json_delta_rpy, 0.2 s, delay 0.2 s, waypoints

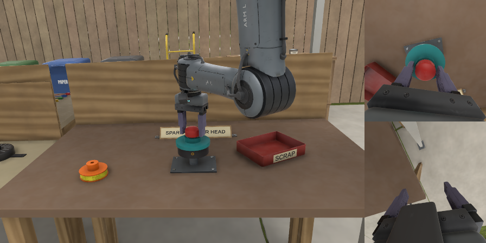R 315 -233 130, 0 0 -100, 0 -100 0, 94. L 309 421 125, 0 0 -100, 23 97 0, 57. Base. Camera -546 221 467, 91 25 -33, 24 -97 -5

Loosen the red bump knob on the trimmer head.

{"left": {"position": {"x": -0.4, "y": 0.0, "z": 0.3}, "rotation": {"roll": -0.2, "pitch": -0.3, "yaw": -51.6}}, "base": {"forward": -0.2, "left": 0.1, "turn_left": 0.0}}
